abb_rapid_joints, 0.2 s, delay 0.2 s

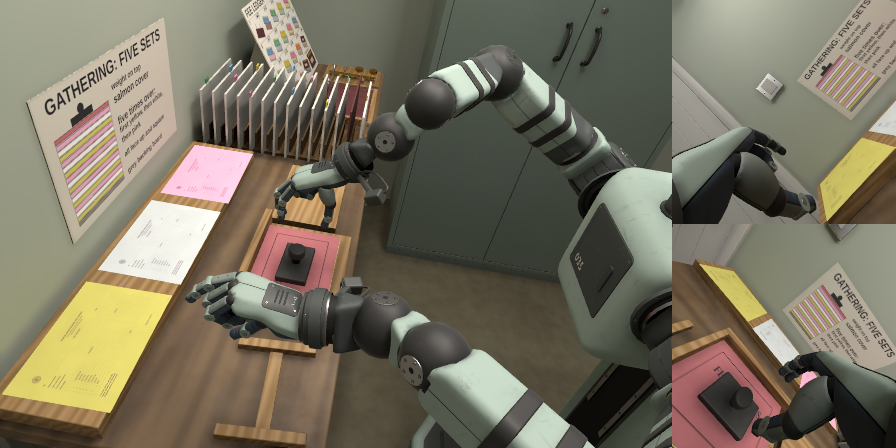R joints 123 6 75 76 72 6 -20, 600 -6 130, 10 0 -99, 99 1 10, 59, tips 12 4 105, 20 76 106, 6 76 105, -8 34 55. L joints 103 59 83 107 21 44 -71, 658 250 165, 71 0 -70, -70 0 -71, 40, tips 12 -3 104, 13 -75 105, 5 -37 62, -8 -34 55. Torso joints 610. Base. Camera 513 591 610, 4 -78 -63, -98 -14 11
T_ROB_R: MoveAbsJ [122.6,6.1,75.0,76.5,71.5,6.5,-19.8], vmax, fine, tool0;
T_ROB_R: g_MoveTo 59.4;
T_ROB_R: Set_thumb [12.4,3.6,104.7];
T_ROB_R: Set_index [19.9,75.5,105.6];
T_ROB_R: Set_middle [5.6,75.5,105.1];
T_ROB_R: Set_ring [-8.3,33.5,55.1];
T_ROB_L: MoveAbsJ [103.4,59.5,83.5,107.1,21.4,44.4,-71.1], vmax, fine, tool0;
T_ROB_L: g_MoveTo 39.9;
T_ROB_L: Set_thumb [12.3,-3.3,104.4];
T_ROB_L: Set_index [12.5,-75.1,105.2];
T_ROB_L: Set_middle [5.3,-36.6,62.4];
T_ROB_L: Set_ring [-8.4,-33.8,55.5];
Set_torso [610.0];
Set_base [0.0,0.0,0.0];

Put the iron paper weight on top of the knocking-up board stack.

T_ROB_R: MoveAbsJ [133.4,15.8,69.8,89.0,69.6,-0.7,-17.2], vmax, fine, tool0;
T_ROB_R: g_MoveTo 70.5;
T_ROB_R: Set_thumb [12.6,-2.5,104.6];
T_ROB_R: Set_index [19.9,80.9,105.6];
T_ROB_R: Set_middle [5.6,80.1,105.0];
T_ROB_R: Set_ring [-8.3,33.5,55.2];
T_ROB_L: MoveAbsJ [103.4,59.5,83.5,106.9,21.4,44.2,-71.2], vmax, fine, tool0;
T_ROB_L: g_MoveTo 40.2;
T_ROB_L: Set_thumb [12.3,-3.1,104.4];
T_ROB_L: Set_index [12.6,-75.3,105.2];
T_ROB_L: Set_middle [5.3,-36.7,61.9];
T_ROB_L: Set_ring [-8.4,-34.1,55.7];
Set_base [-0.1,0.0,0.0];
